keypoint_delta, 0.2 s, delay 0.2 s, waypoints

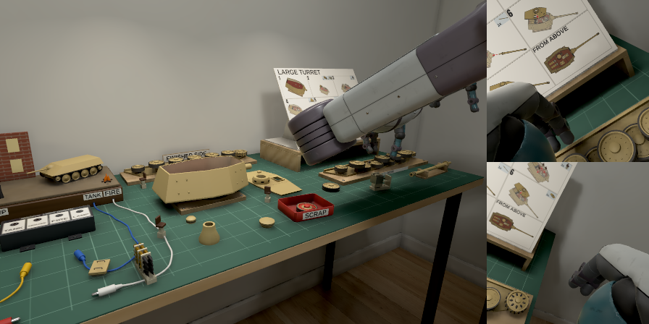R 719 110 1095, 0 100 0, -36 0 93, 119, tips 21 -14 152, 30 130 154, 6 130 155. L 474 258 1041, 0 100 1, 53 1 -85, 55, tips 20 -19 154, 31 -94 155, 6 -95 155. Camera 331, 0 28 96, 100 -1 0

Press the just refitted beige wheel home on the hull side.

R500500500 L481501525498500504501500495t501498500i500499500m500500500
